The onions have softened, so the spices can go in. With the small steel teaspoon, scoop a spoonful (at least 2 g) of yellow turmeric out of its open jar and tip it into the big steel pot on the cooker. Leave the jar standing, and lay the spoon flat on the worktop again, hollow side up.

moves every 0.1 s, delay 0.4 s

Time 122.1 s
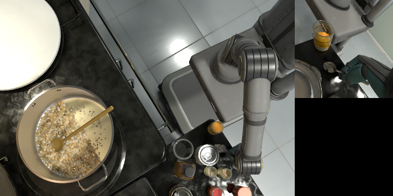C579 R574796251462589475567545559000t512538603i517544605m504543604e570696307

R496506498504510491500t500480502i500514501m499518502
R495503498503507493500t500481501i500516500m500516501
R495500498
R495499498i500507500m500505500
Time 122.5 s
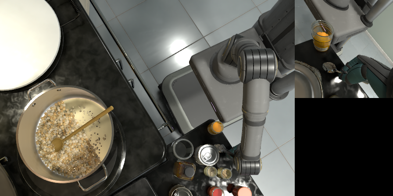C579 R574797251463590477570543557000t512538603i518544605m504544604e569696306

R496499498i500505500m500504500
R496499498i500504500
R496499498
R496498498
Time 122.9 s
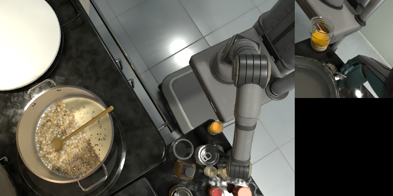C579 R573798250469594483578535552028t512519605i518559605m504560605e566698304

R496498499m500499500
Ri500499500
R498499500
Ri500498500m500499500
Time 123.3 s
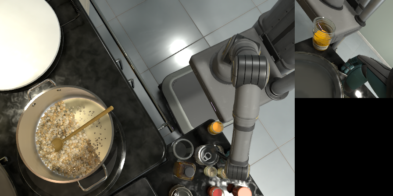C579 R572798249470594484578534553034t512517604i518564605m504564605e566698303

hold
hold
hold
R502500502500495500500t500505500i500496500m500495500
